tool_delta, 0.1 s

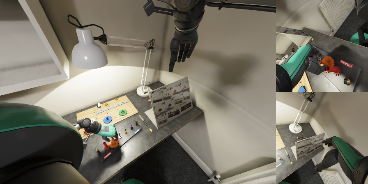R 146 147 369, 0 100 0, 47 0 88, 96, tips 15 -12 123, 21 106 124, 4 106 125, -13 107 122, -28 104 102. L -175 604 270, 3 100 2, -99 3 -13, 15, tips 15 -26 125, 15 -68 126, 6 -43 74, -10 -40 66, -21 -40 59. Base. Camera 671, -1 62 78, 100 2 0

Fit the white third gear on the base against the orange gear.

R500500500 L498502481500500498499t500500500i500500500m500500500r500500499l500500500 B500500500
